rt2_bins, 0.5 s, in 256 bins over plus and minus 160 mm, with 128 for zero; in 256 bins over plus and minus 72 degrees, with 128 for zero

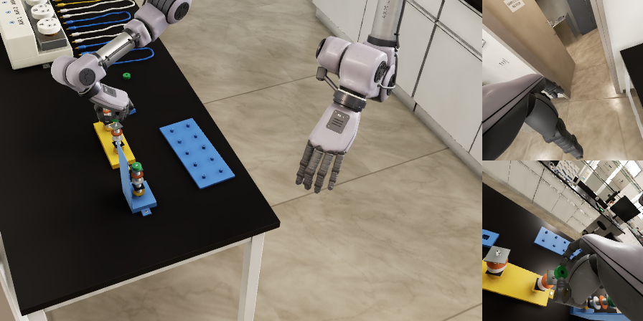R 410 -352 147, 1 1 -100, -75 66 0, 11, tips 15 27 108, 22 61 110, 5 45 63, -12 43 56, -28 40 51. L 494 296 420, 0 0 -100, -100 0 0, 96, tips 15 12 123, 26 -105 124, 5 -106 125, -16 -106 122, -40 -102 103. Base. Camera 1338 602 1285, -62 -36 -70, -55 84 5

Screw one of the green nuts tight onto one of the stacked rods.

0 128 128 126 128 128 128 255 128 128 128 128 128 128 128 128 128 128 128 128 128 128 128 128 128 128 128 128 128 0 128 128 128 128 128 128 128 128 128 128 128 128 128 128 128 128 128 128
